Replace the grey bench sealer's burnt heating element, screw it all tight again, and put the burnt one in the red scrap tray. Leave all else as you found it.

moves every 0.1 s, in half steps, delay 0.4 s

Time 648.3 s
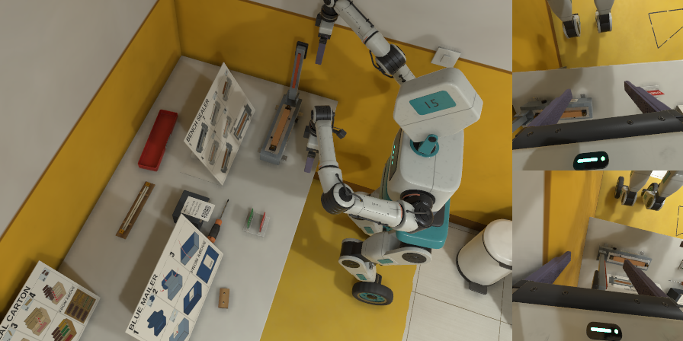C560 R580859597500600500475500403128e629811544 L569896496500600500475500403128e579839422

hold
R500494500 L500494500
R500480500e500482500 L500480500e500482500
R500464500e500464500 L500464500e500464500
R500454500e499456502 L500454500e500456500
R500454500e499458502 L500454500e502456501
R500460500e500460500 L500460500e500458500
R500474500e499462496 L500474500e498466499
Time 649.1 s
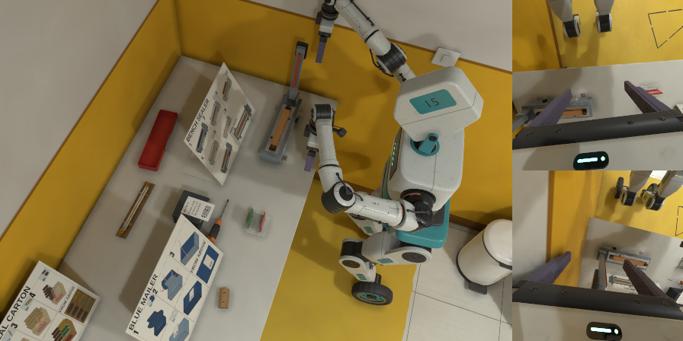C560 R580857597500600500475500403128e630810545 L569894496500600500475500403128e579837422

L500490500
hold
hold
R500498500
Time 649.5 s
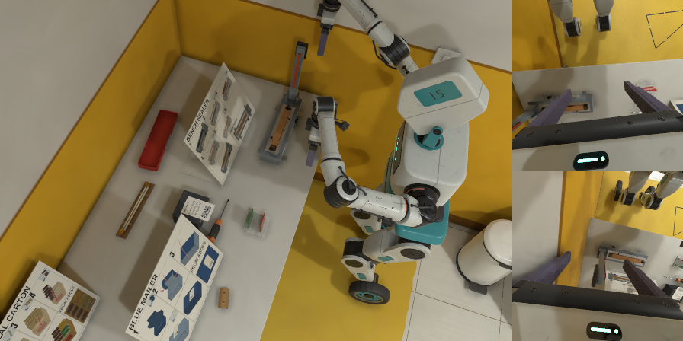C560 R580846597500600500475500403128e629801545 L569883496500600500475500403128e579828422

hold
R500498500 B500500502
B500500510
B500500523
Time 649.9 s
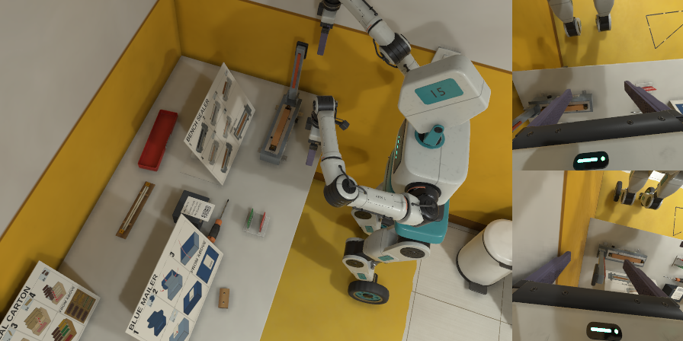C560 R580846597500600500475500403128e629798544 L569883496500600500475500403128e579826422

R499500497 B500500537
R497500497 L499500497 B500500549
R497500497 B500500560
L501500498 B500500567
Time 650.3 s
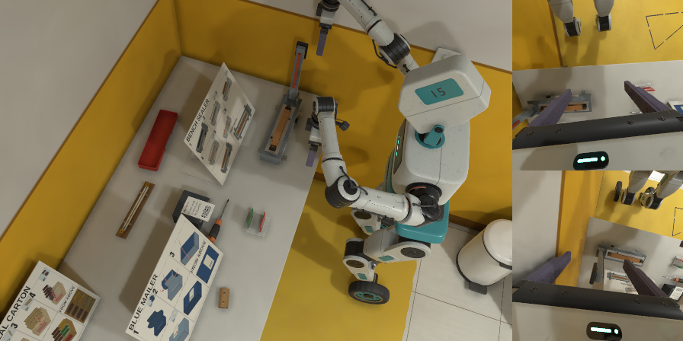C560 R578845596500600500477500403128e629798544 L569883494500600500477500403128e580826421

B500500571
R501498498 L501498498 B500500572
B500500570
B500500565
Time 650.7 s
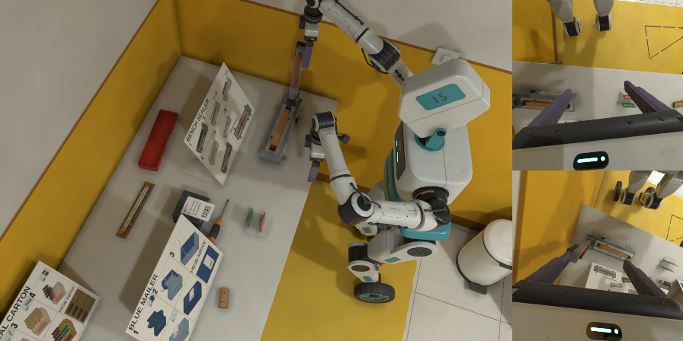C560 R560845578500600500493500400128e619798536 L568883476500600500493500400128e589826407

B500500557
B500500547
L499500502 B500500535
R501500504 B500500521
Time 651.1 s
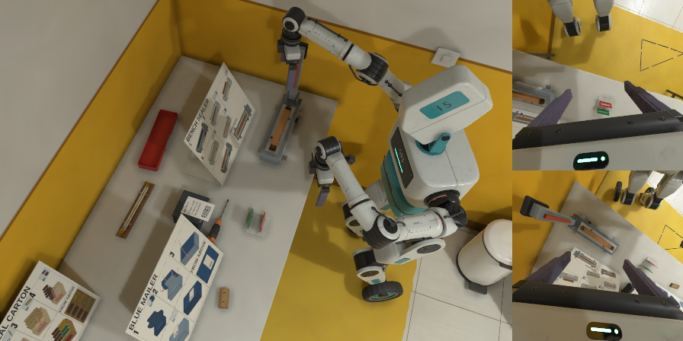C560 R540845549500600500515500401128e608798522 L570883452500600500514500401128e606826389

B502500507
R501500504 L499500504 B509500500
B521500498
B535500499
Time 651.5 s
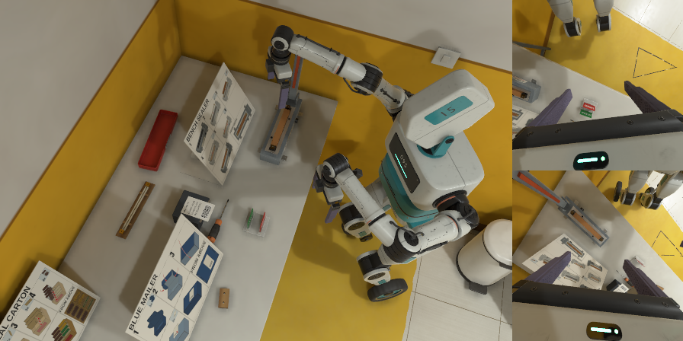C560 R532845531500600500527500404128e602798511 L574883438500600500527500404128e620826379

B547500500
B555500500
B560500500
B561500500
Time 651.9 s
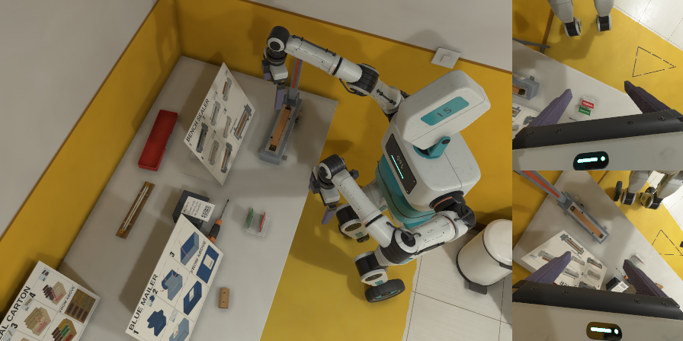C560 R527845529500600500528500404128e597798509 L569882436500600500528500404128e616825378

B558500499
B553500499
B545500500
B534500500
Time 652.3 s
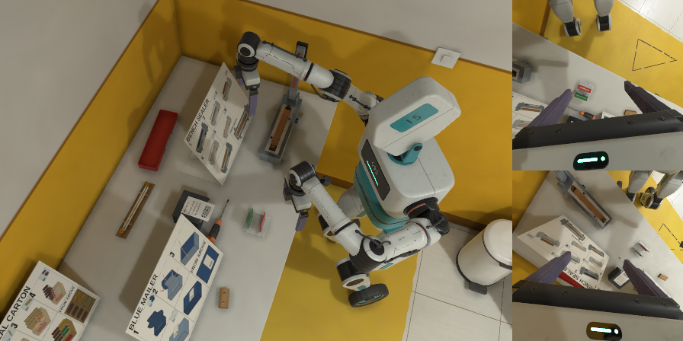C560 R503845522500600500528500404128e575798503 L545882429500600500528500404128e594825372

B522500500
hold
L504498501
R504498501
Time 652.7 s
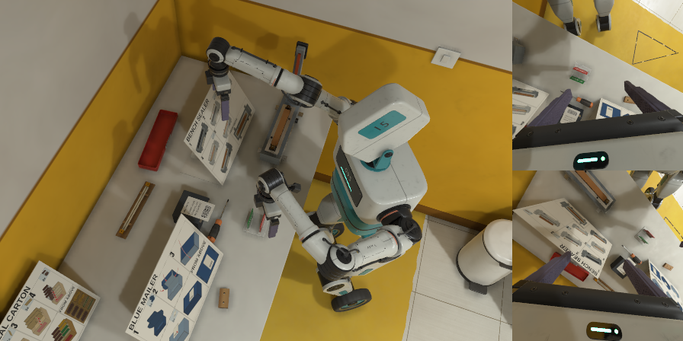C560 R483845517500600500527500404128e552798496 L525883424500600500527500404128e571826365

hold
hold
hold
hold
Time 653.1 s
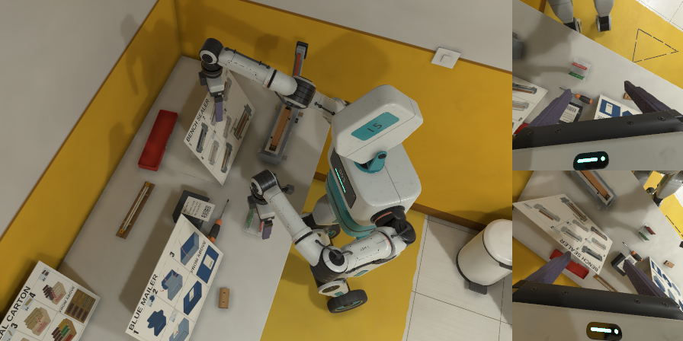C560 R478845516500600500527500404128e547798495 L520883423500600500527500404128e566826364

R482518562518522502460e475524492 L516510463496476501460
R464534621538544506460e456544494 L531522428491450503460
R463534641546550508460e451554497 L536526413489440503460
R471522644547548511500e450556499 L538522414489440503500
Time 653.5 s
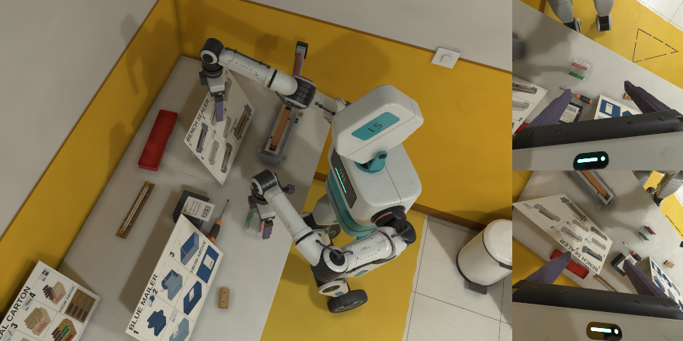C560 R478845516500600500527500404128e547798495 L520883423500600500527500404128e566826364

R478510646551546512460e449566496 L539522416487442502460
R482500648555544513460e447578502 L539524416487442502460
R484488642558538514500e452578506 L538524415487442500460
R488476635560534517500e458574512 L538522414489442501460
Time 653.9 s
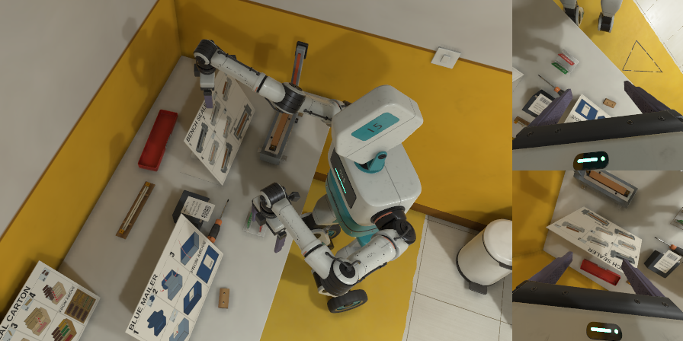C560 R471851540500597526497526404109e539806494 L526887408499600493560495420115e572825355

R493460628561530519500e464572516 L540522414489442503470
R493448622563526520500e467576523 L541524417487440502500
R490438610565520521500 L541524419487440502500
R485430594567514521500 L541522419487442502500
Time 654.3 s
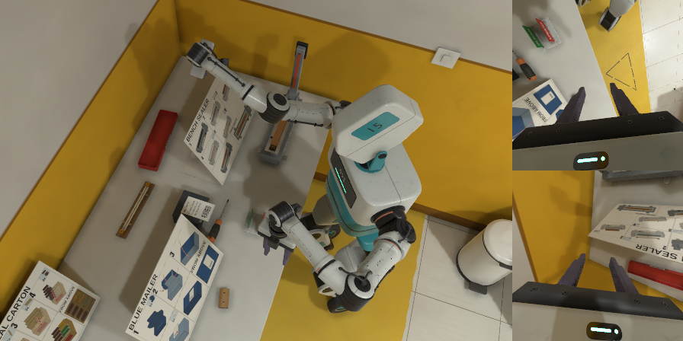C560 R468850571505579562466559427058e528821496 L535892389502599484588491454049e582825344

R482418576567508521500e480570531 L539522416487442502500
R476412562567502521500 L541522417487442502500
R467408544567494521500 L541522419489442503500
R461404523567488521500 L541524419489442503500
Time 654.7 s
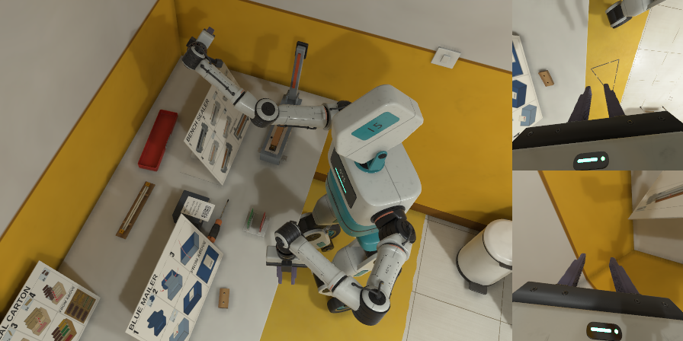C560 R466839596509544589445577468058e521836501 L544897371508597478600491499030e593828336

R456404501564482523500 L541524419487442502500e547520479
R449406484560474523500e499558537 L539522424487446502500e541518484
R446408466555466526500e502558540 L523512453491466501500e524510491
R449412448550462528500e504544535
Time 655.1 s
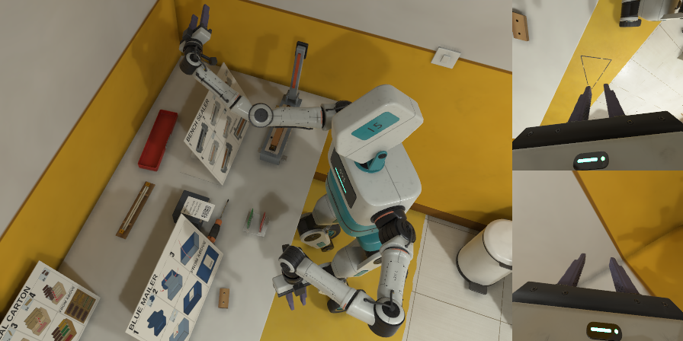C560 R460819608506497600432573506058e518850509 L553902352517595475590495543030e603833329

R458414434542458532500e506534521
R472414424535454536500e503524511 L499500502
R488412419525452541500
R502412416516450543500
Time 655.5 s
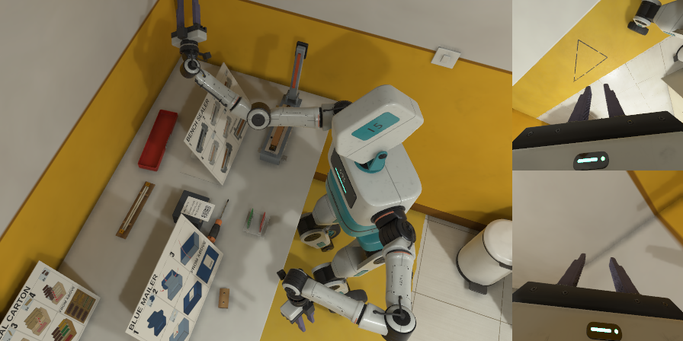C560 R449799603491455589417552518058e517862517 L560906339524594476572500570030e612837326

R512414416509450545500
R520416412505448544500
R526420412501446542500
R530426413499446542500e498490468
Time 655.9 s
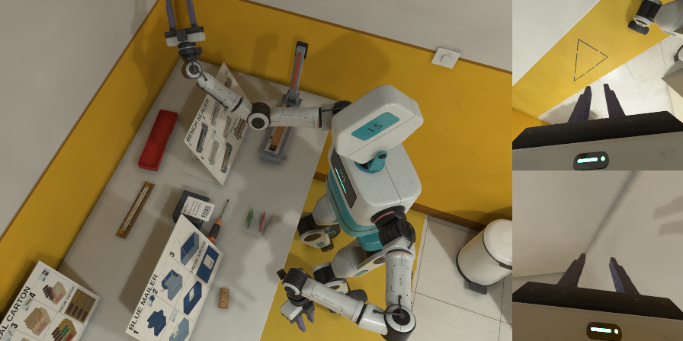C560 R444780586480433571403523495058e518866520 L559906340524594475572500569030e612837326

R529430410498446539500
R527434408497444537500
R529440402496440532500
R528444398497440530500
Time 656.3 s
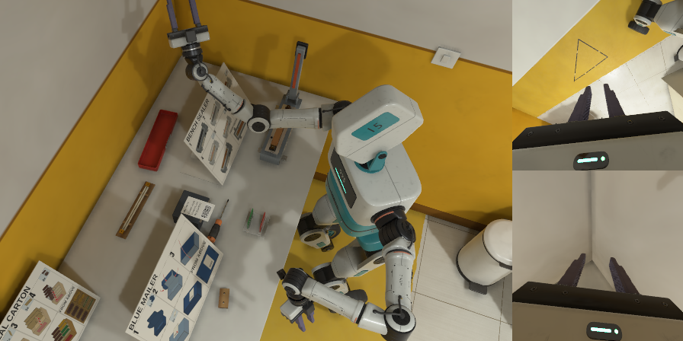C560 R448764569478425562408495461058e518865516 L559906340524594475572500569030e612837326

R526450393496438526500e506494447
R525454388497436522500e512498435
R524460380498436518500e517496428
R524466373500434515500
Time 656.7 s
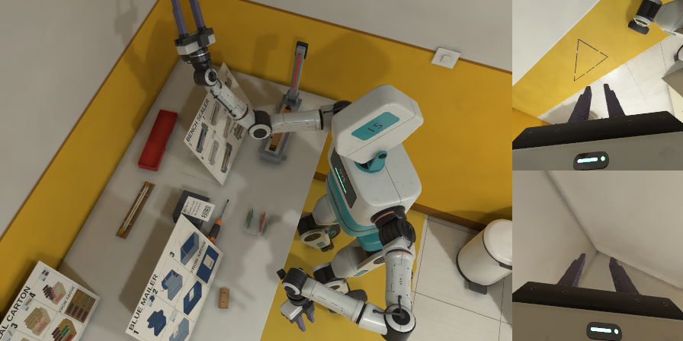C560 R455748545473420553443469424058e518863508 L559906340524594475572500569030e612837326

R523476369499434510500
R521484370501440504500e544492401
R518490397504454501500e541494417
R518496430504468501500e519506468
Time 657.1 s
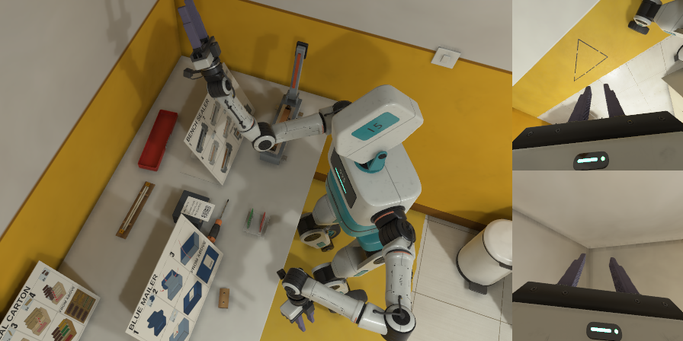C560 R460739523465416542485461409058e520861494 L559906340524594475572500569030e612837326

R511500445502474501500e489520522
R504502440503476497500e479520539
R511506426504470495500e483516532
R521514387506456494500e486520531
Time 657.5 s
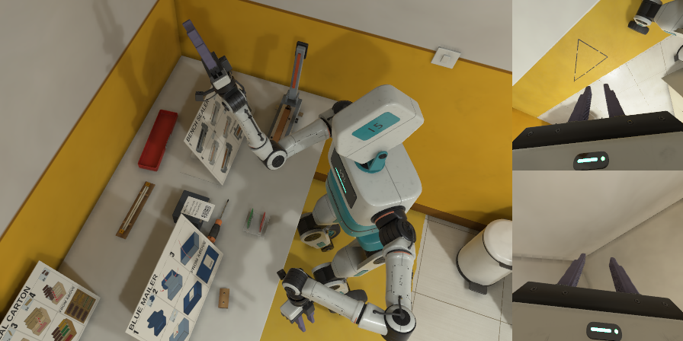C560 R465735496454414523527462412058e529860474 L559906339524594475572500569030e612836326

R528524360511446491500e489522528
R530532360512448487500e494518519
R534538366514452483500
R536548369516454482500
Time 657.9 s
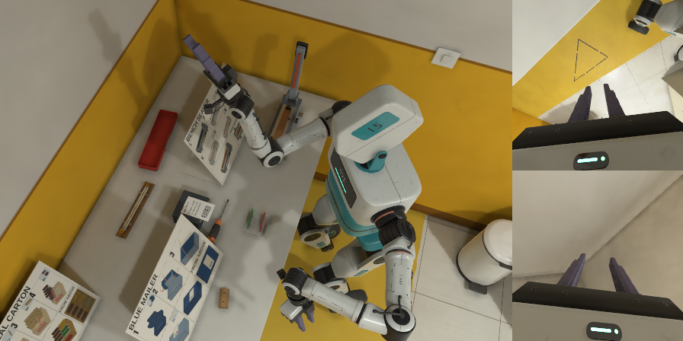C560 R468736480448415509547463420058e527864479 L559906340524594475572500569030e612837326

R540558370519454481500
R545570372519456479500
R548578377522460478500e501514504
R549584386522462476500e501514504
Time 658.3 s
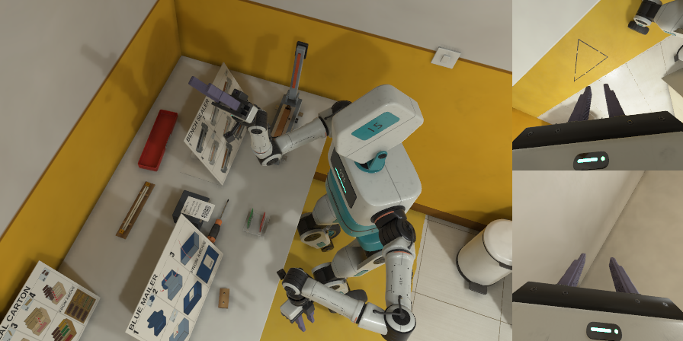C560 R475742453442420484569463438058e526868482 L559906340524594475572500569030e612836326

R550590396522466476500e504518501
R552596403524468476500e507520498
R554602410527470475500
R557610420528472473500
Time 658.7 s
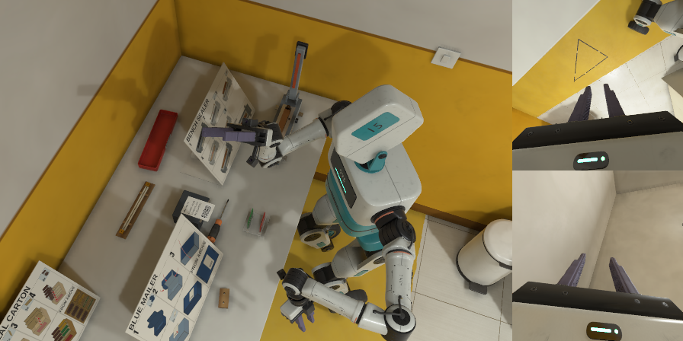C560 R486759422441436451580457458058e526872482 L559906340524594475572500569030e612837326

R561618427530474472500
R562626436532476472500
R561630446532478472500e510526501
R561630459532480472500
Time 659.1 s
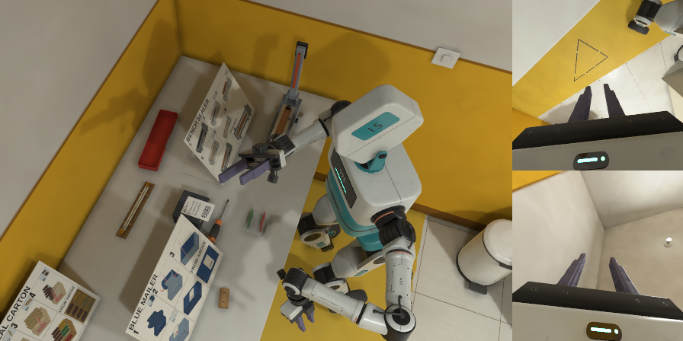C560 R497781401445459428580448469058e528877481 L559906340524594475572500569030e612836326

R560630471532482472500
R562632482534484471500
R554614490531488476500
R528560496516494488500
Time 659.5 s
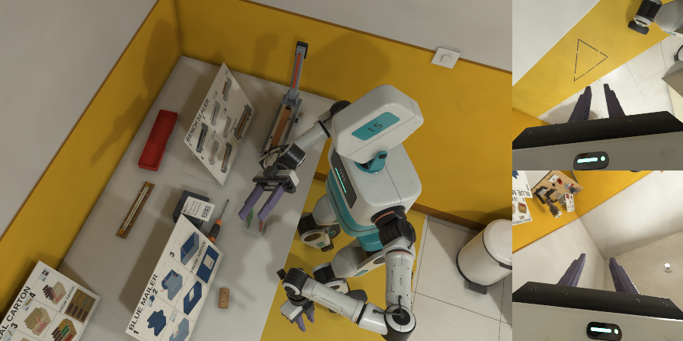C560 R511809388453488413573439469058e532883480 L559906340524594475572500569030e612836326

R507516498
R500500500503498499500
hold
hold
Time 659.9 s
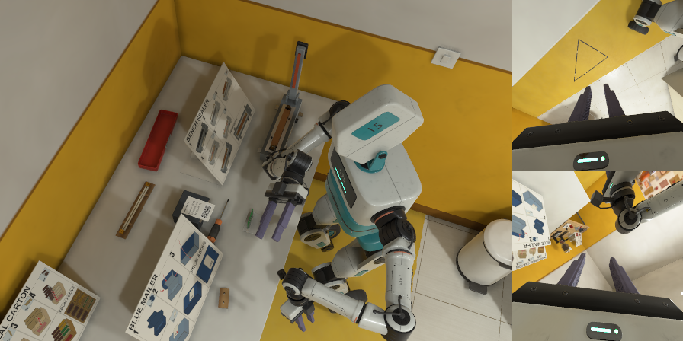C560 R523835385462515409565434462058e535890480 L559906340524594475572500569030e612836326

B499500499
B499500493
B500500485
B501500475
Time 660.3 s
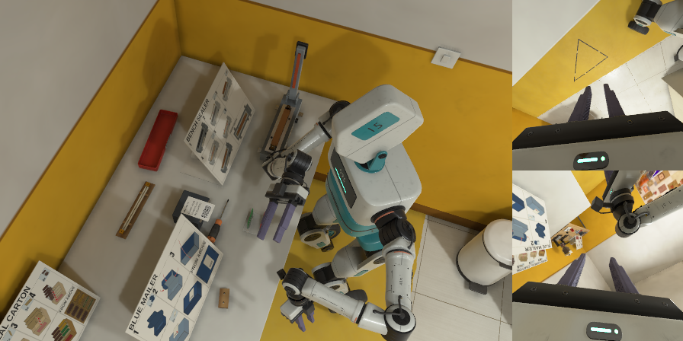C560 R524835385463517408565434462058e535890480 L559906340524594475572500569030e612836326

R497502501 L497500501 B500500467
R497500501 L497500501 B500500459
B500500451
R499500502500502500500 B500500443
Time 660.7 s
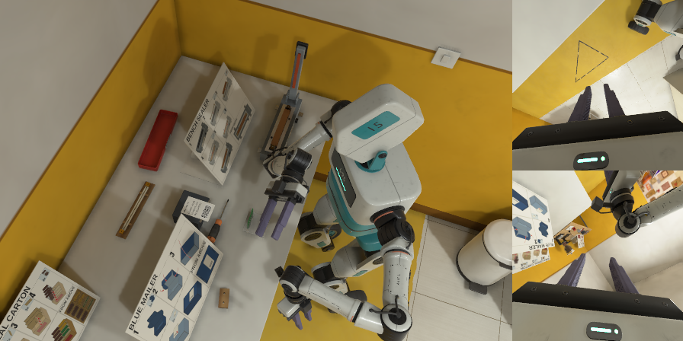C560 R521835388460517410564434460058e536890481 L556906342523594474574500567030e609836326

B500500437
L499500502 B500500432
R499500502 B500500428
B500500425
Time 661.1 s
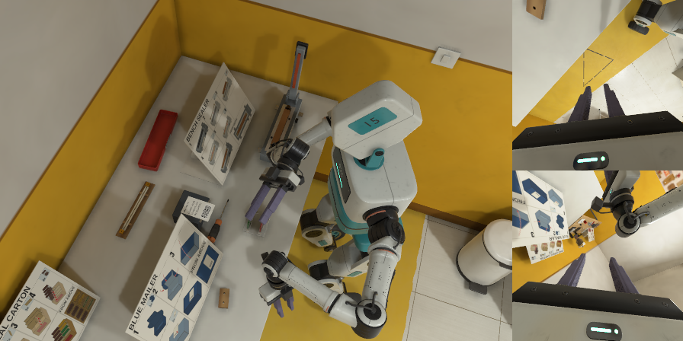C560 R512835402448517416558434452058e539890492 L540906352519594471583500556030e592836329

B500500422
B500500420
B500500419
B500500419
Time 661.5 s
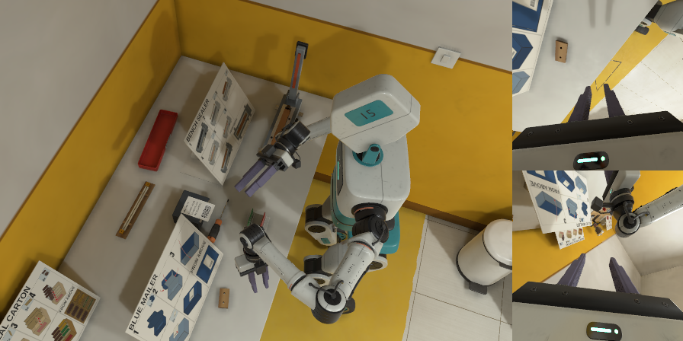C560 R502835428431517429546434440058e547890509 L519906372513594468593500537030e565836338

B500500421
B500500424
B500500428
B500500432
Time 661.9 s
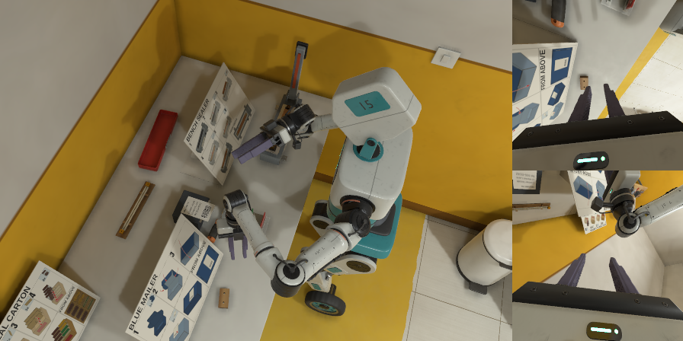C560 R498835458416517448530434431058e561890526 L500906401505594466599500513030e538836356

B500500437
B500500443
B500500451
R499500497 B500500458
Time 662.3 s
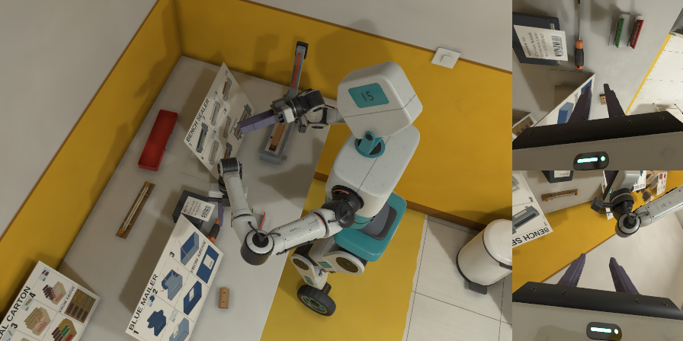C560 R501835487407517469513434426058e578890539 L490906430497594465600500490030e515836379

L499500497 B500500466
B500500475
L501500498 B500500484
R499500497 L501500498 B500500493
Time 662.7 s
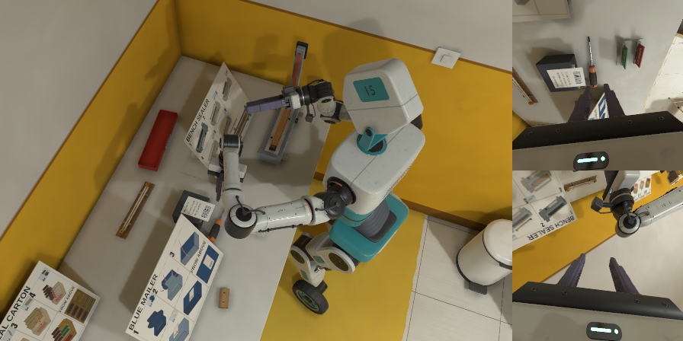C560 R507835507403517485501434425058e593890546 L487906453491594466597500474030e503836399

hold
hold
hold
hold
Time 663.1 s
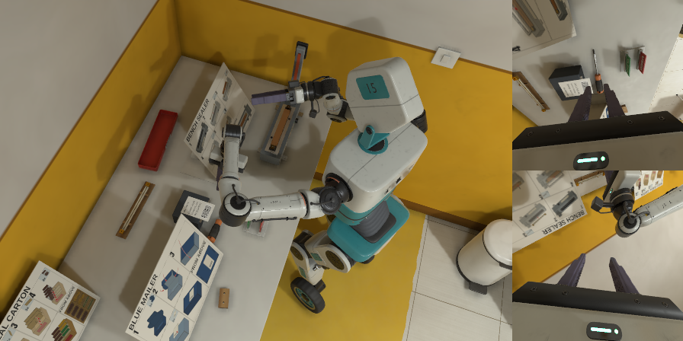C560 R510835515402517491495434425058e600890548 L487906462489594467595500467030e498836409

L501546503500500500496
L503592503500502500500
L505610504
L505602504
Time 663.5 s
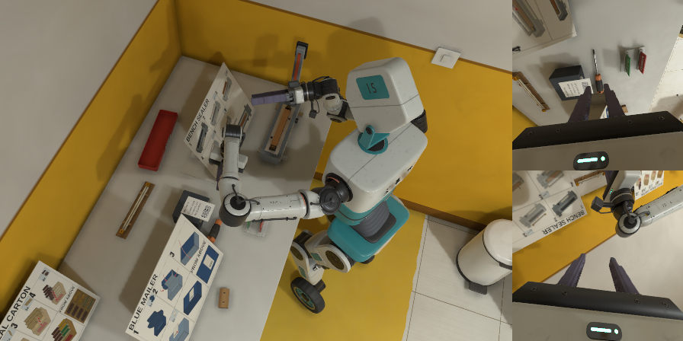C560 R510835514402517491495434425058e600890548 L487906462489594467595500467030e498836409

L503562503
L502520501
hold
hold
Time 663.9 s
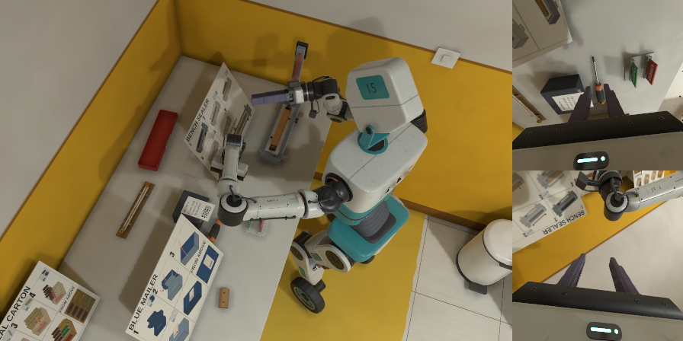C560 R510835515402517491495434425058e600890548 L487925463489594467594500467026e496841412

hold
hold
L495534490
L490566480500498500500
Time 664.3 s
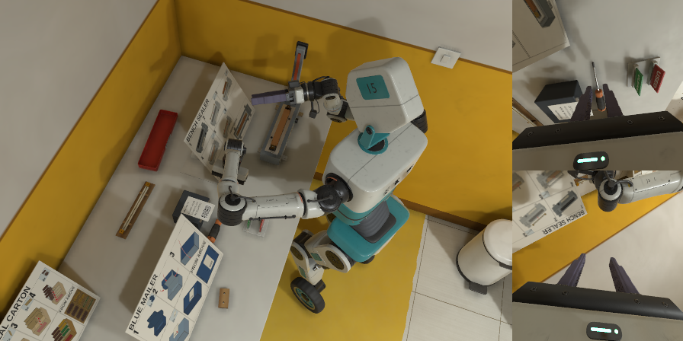C560 R510835514402517491495434425058e600890548 L488930463488594467594500467026e496844413

L489570475
L492556480
L494542486
L497530491
L499514496
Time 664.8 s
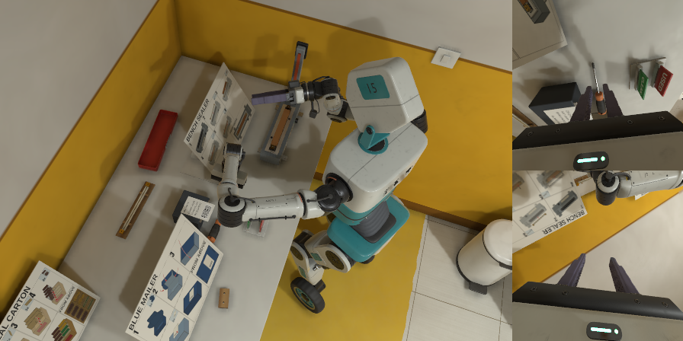C560 R510835515402517491495434425058e600890548 L487937461489594467594500467026e495847413

hold
hold
L500500500500500500474
hold
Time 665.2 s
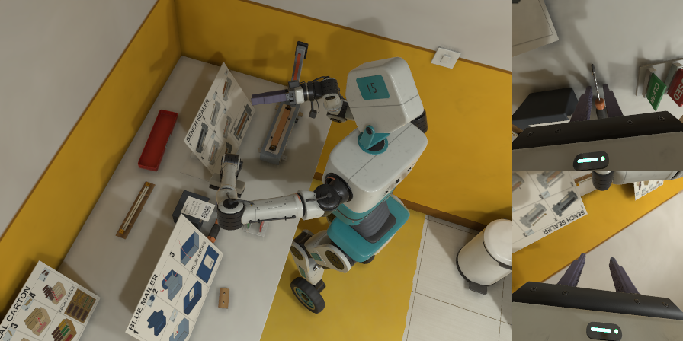C560 R510835515402517491495434425058e600890548 L485947457489594467595500467026e495851412

hold
hold
hold
hold
hold
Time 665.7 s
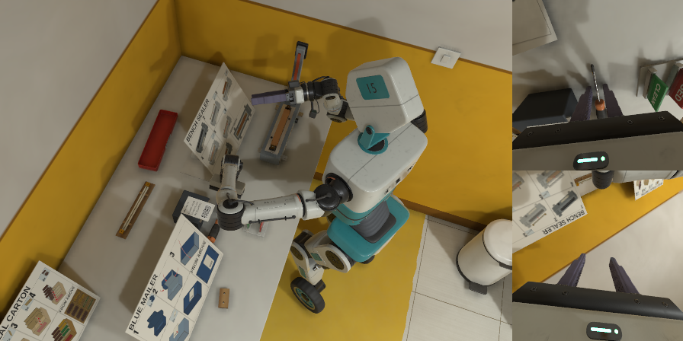C560 R510835515402517491495434425058e600890548 L485948457489594467595500467023e495851412

hold
L504482499
L511460497
L521430494
L525408493501494498500
L522412503501478490500
